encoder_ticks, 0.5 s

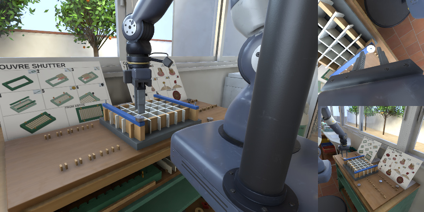R joints -37 25 115 0 40 134, 318 193 152, 0 0 -100, -99 12 0, 37. Torso joints 513. Base. Camera -182 360 317, 87 -40 -29, -42 -91 2
1630,2331,3353,2049,2508,3568,37,513,0,0,2048

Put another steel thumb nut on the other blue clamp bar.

1633,2330,3354,2051,2507,3564,37,513,4,-17,2048
